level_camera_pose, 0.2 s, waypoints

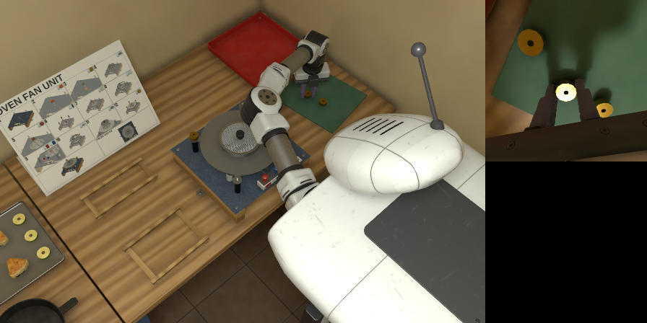R 224 1289 1159, 0 100 0, 99 0 13, 26. Base. Camera 1311, 0 83 56, 100 0 0
R556822540500600500599500513026 B500500500

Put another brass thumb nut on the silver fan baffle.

R551810537500600500597500523001
